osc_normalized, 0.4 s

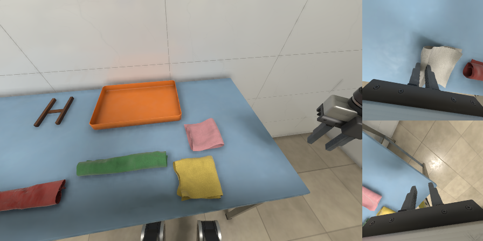R 318 -370 130, 0 0 -100, -52 -85 0, 30. L 161 741 36, 1 -6 -100, 15 -99 6, 13. Base. Head 0 49. Camera 118 0 443, 66 0 -75, 0 -100 0

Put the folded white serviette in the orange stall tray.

[0.000, 0.000, 0.000, 0.000, 0.000, 0.000, 0.45, 0.035, -0.074, 0.366, 0.053, 0.009, -0.037, 0.84, 0.000, 0.000, 0.000, 0.000, 0.000]
